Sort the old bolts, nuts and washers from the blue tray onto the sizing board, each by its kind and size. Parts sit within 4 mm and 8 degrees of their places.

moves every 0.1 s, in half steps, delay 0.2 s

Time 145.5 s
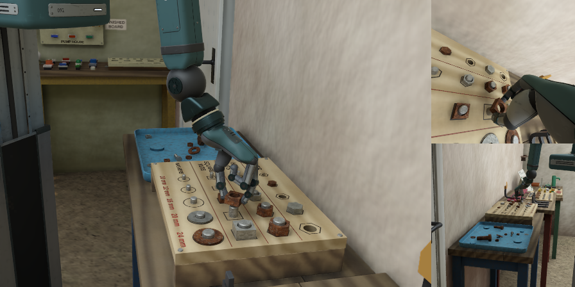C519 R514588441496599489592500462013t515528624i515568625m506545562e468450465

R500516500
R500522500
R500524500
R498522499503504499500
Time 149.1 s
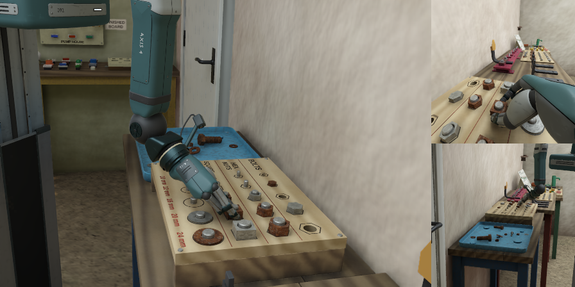C519 R513595440566573516523500403016t516526625i515570625m506545562e468471460

Rt499497500m500501507
Rm500500506
Rm500500505
Rm500499504
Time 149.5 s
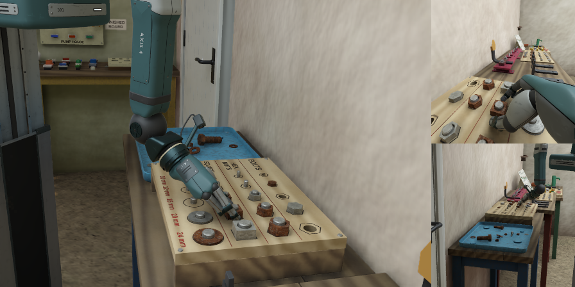C519 R513595440566573516523500403025t516519625i515574626m506544568e468471460

Rm500500502
hold
R500498500
R499482502t499501499
R498466506500498500500
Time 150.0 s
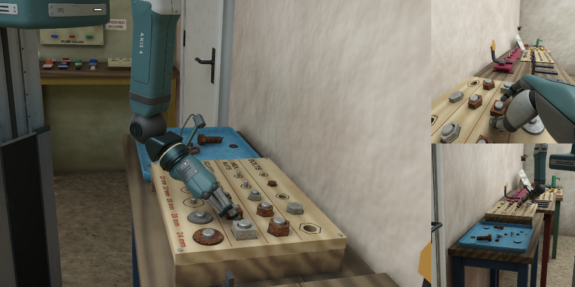C519 R513595440566573516523500403025t515519625i515574626m506544574e468471460

R495464518498494503500
R491472538496490507500t500499500
R486482560496484509500
R481490581494478513500
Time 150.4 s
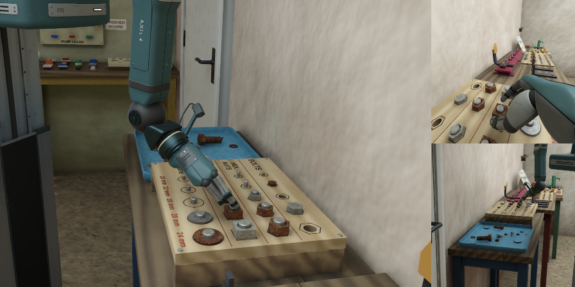C519 R512589443565574517526499403024t515520624i515574626m506544574e468465461

R477494595490472515500
R478492601490468515500
R478494601490468515500
R479496599491468513500
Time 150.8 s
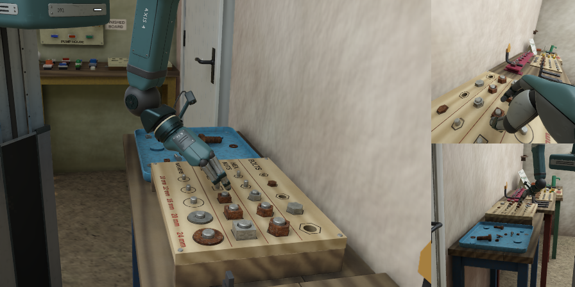C519 R506587460554581522543497410024t515519624i515574626m506544574e471460467

R478496596491466513500
R479496595491466513500
R481498593492466512500
R482498591491466510500
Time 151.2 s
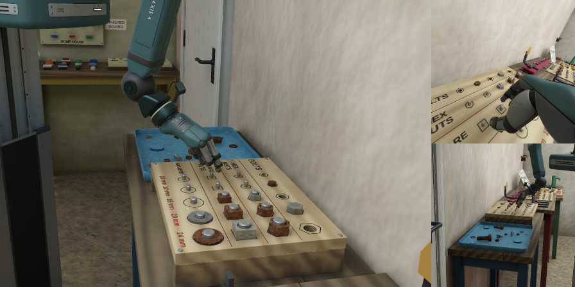C519 R501586481539588527564496423024t515519624i515574626m506544574e476457479

R481498589492466509500
R481500586492466509500
R480502583492464509500
R480504583490464508500
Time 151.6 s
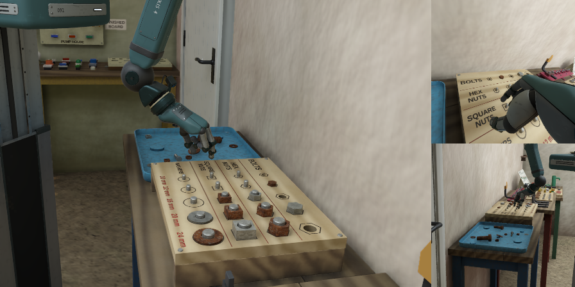C519 R495586499525592529581496441024t515519624i515574626m506544574e480455492

R481506581490464508500
R482508580491466506500
R483512578491466506500
R482514577491464506500
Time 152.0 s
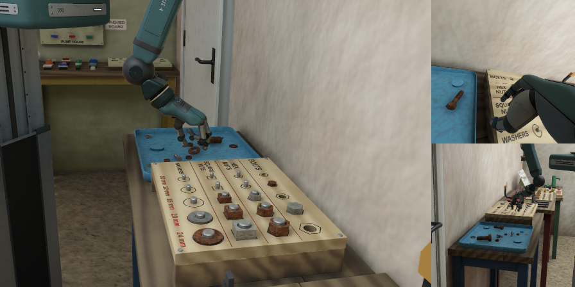C519 R491587516512596527594498465024t515519624i515574626m506544574e481454507

R482518577491464506500
R482520577491464506500
R480524576492466504500
R480526576492466504500
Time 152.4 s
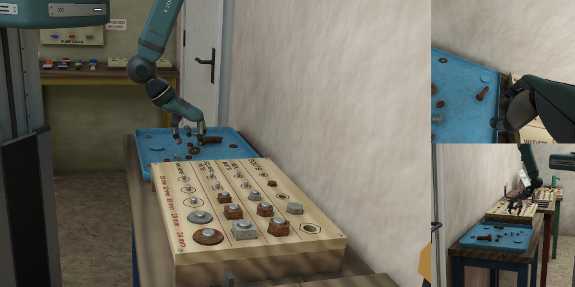C519 R486591531502598521600500490024t515519624i515574626m506544574e480455522

R482528577491464503500
R481528574491464503500
R481532567492468502500
R484536556494474501500
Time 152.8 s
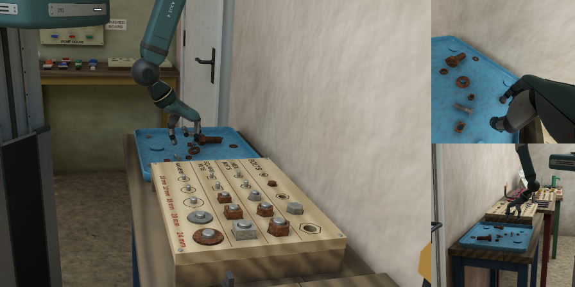C519 R482597547495599514599503517024t515519624i515574626m506544574e477458536

R489540538496484502500
R495538518
R498524506500498500500
hold
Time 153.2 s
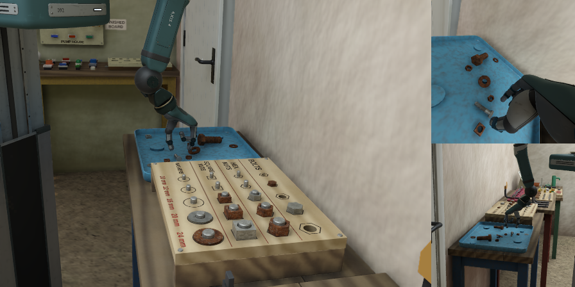C519 R479605556491599508595506532024t515519624i515574626m506544574e473464547

hold
hold
R499504502498496499500t500504501i500494500
R497510501496492499500
Rt500505500
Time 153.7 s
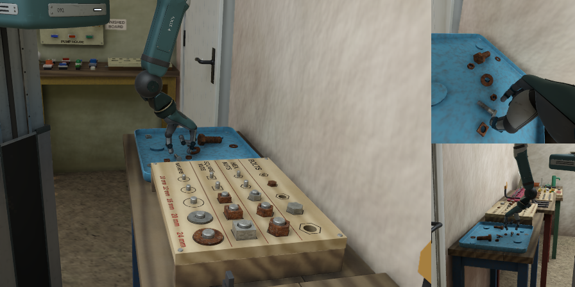C519 R479607557492599508594505532024t515519624i515574626m506544574e473467548

R498504499498498499500i500497499
R500510500498496499500t501508498i501492498m500500499
R500518500497494498500t500501500i500499500m500500501
R499520502497494498500m500500501
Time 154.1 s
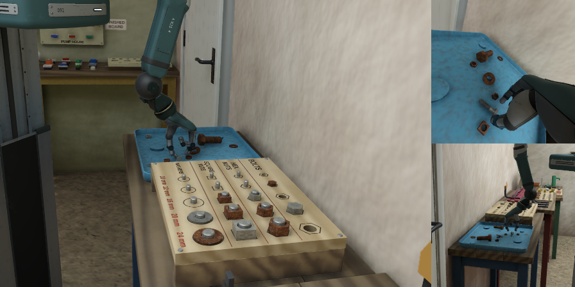C519 R479608557492600506593505536017t515524624i515569625m506544574e473468548

R500518500
R500512500500500500500
R500504500i500501500
hold
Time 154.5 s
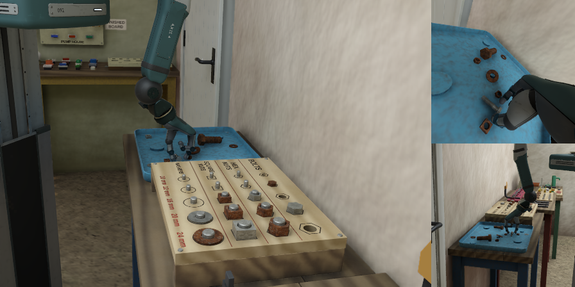C519 R478612557493600503592505539014t515526624i515567625m506544574e473472548

hold
Rt500505500i500496500
hold
Rt500505500i500496500
Rt500505500i500495500
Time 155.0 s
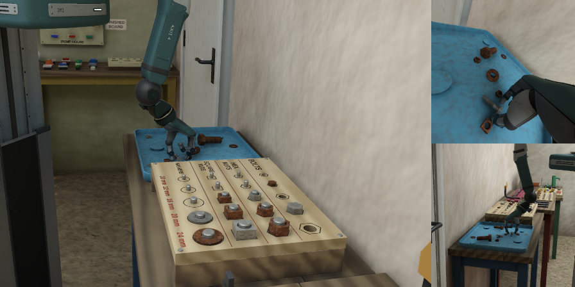C519 R479613557493600504592505539014t515526624i515567625m506544574e473473548

Rt500505500
Rt500502500i500497500
Rt501504498i501495498m500500499
Rt501509497i502490497m500500497
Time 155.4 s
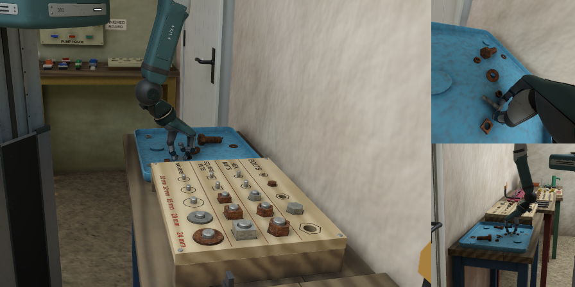C519 R479613557493600504592505539007t515532625i515563626m506544574e473472548

Rt501513496i502487496
R500490500i501489496m500500497
R500482500t501513496m500500497
R500486500i502490497m500500497
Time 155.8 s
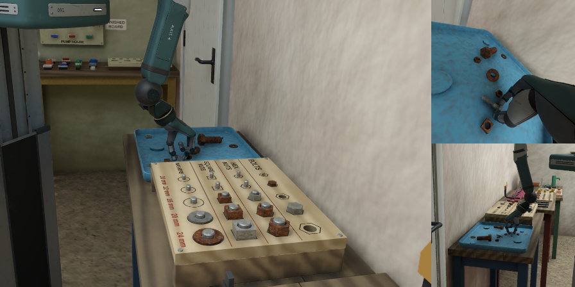C519 R478613557493600504592505539004t515532624i516561625m506544572e473473548

Rm500500497
Rm500500497
hold
R500496500t502510497i501491497m500500497
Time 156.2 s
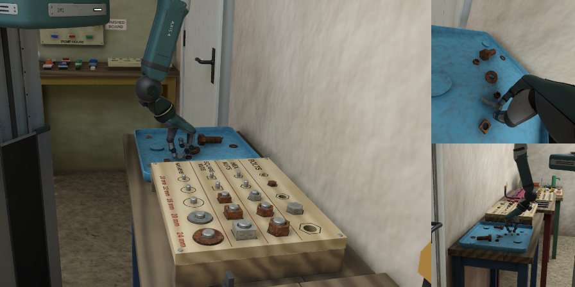C519 R478610557493600504592505539004t515533624i516561625m507544569e473470548

R501482498502502501500t501508498i500493498m500500497
R501468498503504499500t502506499i500495499m500500497
R501462498509510497500t501505499i500497499m500501499
R498460496514516497500t501504499i500497499m500500501
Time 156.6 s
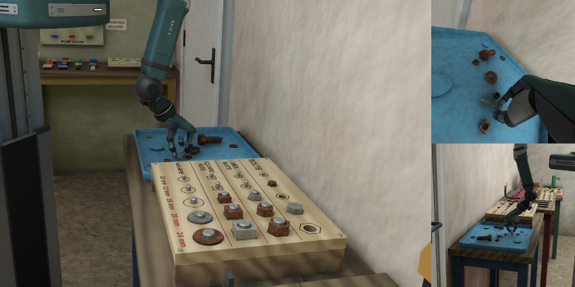C519 R478609557493600504592505538004t515533624i516561625m507544565e473469548

R503464492516522498500t500503499i500498499m500500502
R507470486517526500500m500499503
R511474483519528501500i500498500m500500503
R512476482518528502500t500502500m500500503
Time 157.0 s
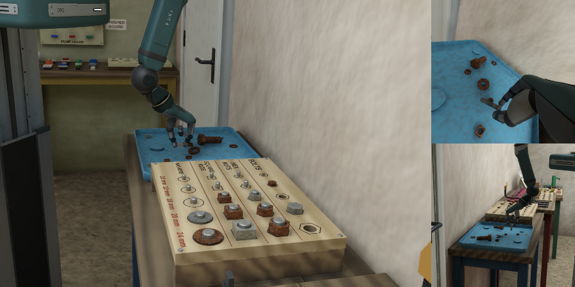C519 R479601556495599513596501528005t515533624i515562625m507544565e473463547

R511480483516526501500
R508482484516524501500t500501500m500500502
R506486487512518501500i500498499
R504490491509512501500m500500502
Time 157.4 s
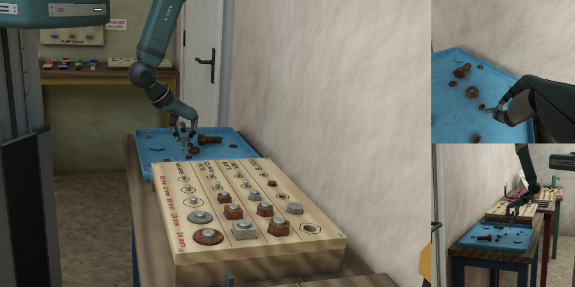C519 R481596553498596526600500508005t515533624i515562626m507544568e475461543

R503494495504508501500
Ri500499500
hold
Ri500498500
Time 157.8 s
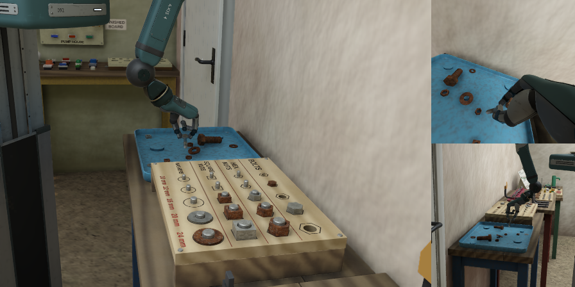C519 R483593552501594533600500498005t515532625i515562625m507544570e476460541

R501500498t501504499i501496499
R511494488496500499500t501507498i501492498m499500499
R522488474494500498500t501508498m500500497
R539482456489502498500
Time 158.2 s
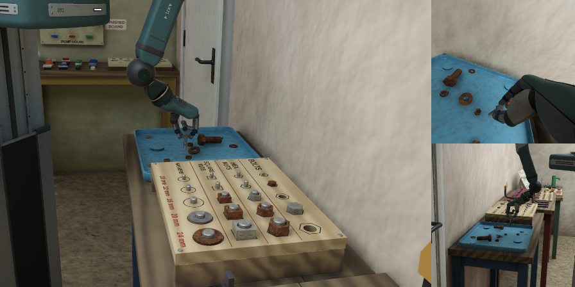C519 R483593551501594533600500497005t515533624i515562625m507544571e476460540

R551476443485502497500i501493498m500500497
R559470434482502498500m500500497
R564470430481500499500m500500497
R566470427481498499500m500500497
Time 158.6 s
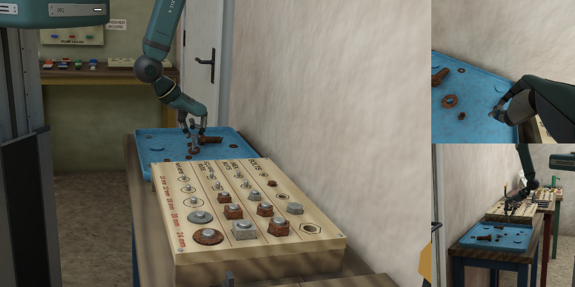C519 R490590543503597526600498496004t515533624i515561625m507544568e478454532

R566468427479498498500
R568470425481496499500
R566472424480496501500m500501499
R569474423480494501500
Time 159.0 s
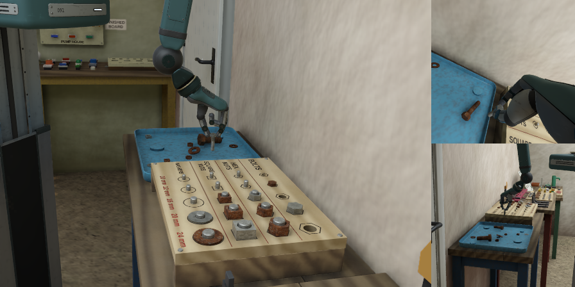C519 R505583528504599512600497498004t515533624i515561625m507544564e478444519

R569478423480494501500
R569484423482492502500
R566490424481492504500
R560496432483492503500
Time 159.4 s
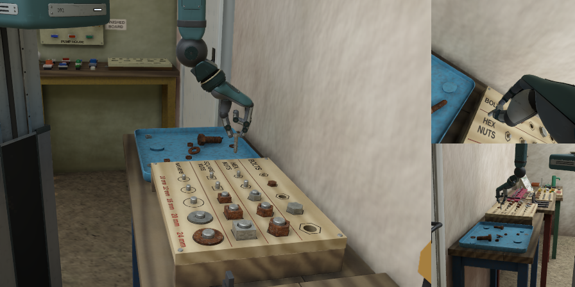C519 R519578512503600498600497502004t515533624i515561625m507545563e477439508

R548502443486492503500
R531512461490494500500
R520518477494496501500
R508514488
